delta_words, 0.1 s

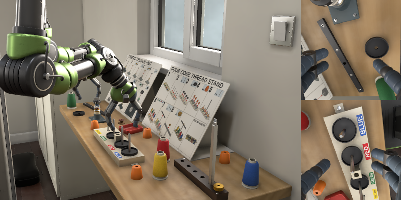R -90 393 1095, -1 100 0, -96 -1 -26, 66, tips 0 -42 145, 12 41 147, -12 41 147. L -299 413 1564, 13 99 11, -99 14 -10, 72, tips 0 45 146, 12 -44 147, -12 -44 147. Base. Camera 513, 0 27 96, 100 -1 0

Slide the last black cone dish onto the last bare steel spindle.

R right 8 up 33 near 15 cw 1 tipright 1 open 1t500500500i500501500m500501500 L left 48 down 32 away 2 tipnear 5 cw 1 tipleft 6 open 1t500500500i500500499m500500499 B500500500
